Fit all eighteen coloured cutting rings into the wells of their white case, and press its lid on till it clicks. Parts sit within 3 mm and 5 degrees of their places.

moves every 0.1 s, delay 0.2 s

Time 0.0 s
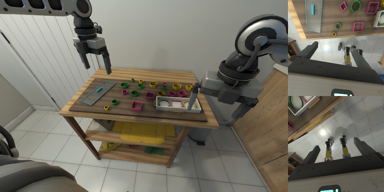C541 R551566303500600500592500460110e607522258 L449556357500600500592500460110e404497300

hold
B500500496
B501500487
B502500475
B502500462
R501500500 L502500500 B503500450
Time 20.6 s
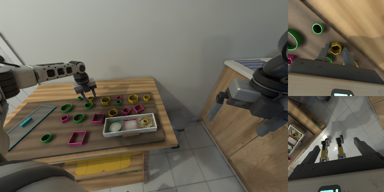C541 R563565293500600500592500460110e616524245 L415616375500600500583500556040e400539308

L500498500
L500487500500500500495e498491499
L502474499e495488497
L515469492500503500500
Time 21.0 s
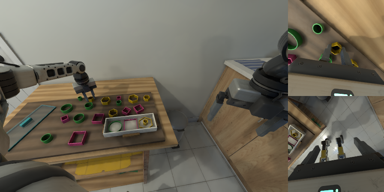C541 R563565293500600500592500460110e616524245 L415615374500600500583500556030e400539307

L529473484500505500500
L541483479500507500500
L547494476500507500500
L550500475499507500500
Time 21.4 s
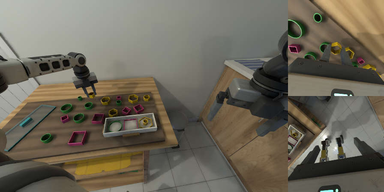C541 R563565293500600500592500460110e616523245 L424603370500600500585500552030e397534305

L551501474499508500500
L550500474500508500500
L550500474500508499500e511497511
L550500474500508499500
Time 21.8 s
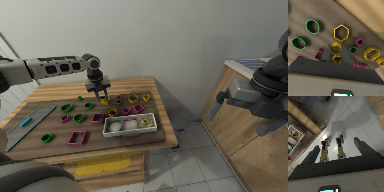C541 R563565293500600500592500460110e616523245 L445603359499600500591500542030e397534306

L550500474500508500500
L550501474499507500500
L550500475499507500500
L550500474500508500500
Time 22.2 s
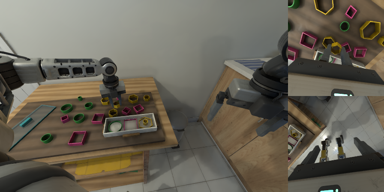C541 R563565293500600500592500460110e616524245 L466603348500600500595500531030e404534311

L549500474500508500500
L549500475500507499500e537499518
L547500477500507499500e538498516
L538500480500506499500e531503511
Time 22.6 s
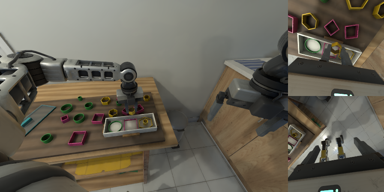C541 R563565293500600500592500460110e616524245 L487603337499600500598501521030e416536319

L527501485500504500500e522505507
L514502493e514501504
L504504498
L500504500
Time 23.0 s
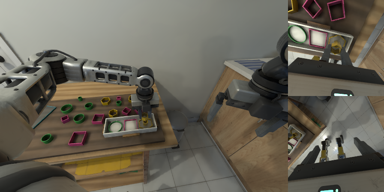C541 R563566293500600500592500460110e616524245 L502603329500600500599500513030e430537324

L500504500
L500502501
hold
hold
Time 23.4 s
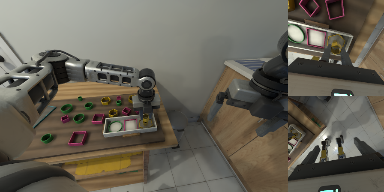C541 R563566293500600500592500460110e616524245 L502605329500600500599500513030e431537325

hold
L500505499
L500509499
L500510499
L500509500
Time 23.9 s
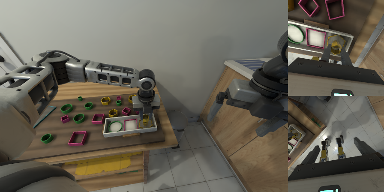C541 R563566293500600500592500460110e616524245 L502606329500600500599500513030e431538325

L500510500
L500511500
L500511500
L500510500
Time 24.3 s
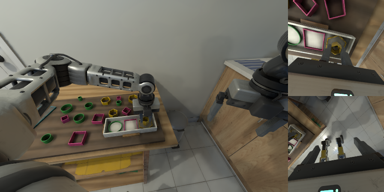C541 R563566293500600500592500460110e616524245 L502611329500600500599500513030e432540325

L500507500
L500504500499500500510
L500502500499500500508
hold
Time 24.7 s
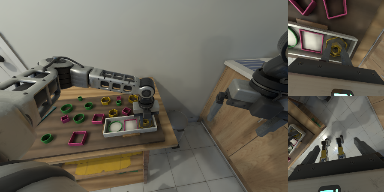C541 R563566293500600500592500460110e616524245 L502614329500600500599500513030e432542325

hold
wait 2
L500487500
L500476504
L501479520501496500500
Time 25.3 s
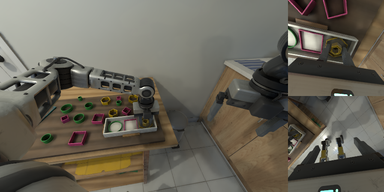C541 R563566293500600500592500460110e616524245 L502615329500600499599500513038e432542324

L502490537500493500513
L502497548500491500500e511496503
L502500551500490500500
L503500552500489500500
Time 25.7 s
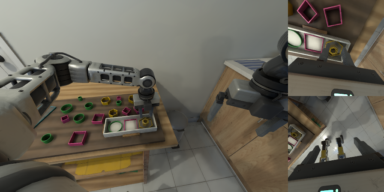C541 R563566293500600500592500460110e616524245 L503607337500600500598500518046e433539325

L502500552500489500500
L502501551501490500500
L502502548501491500500
L502503538501493500500
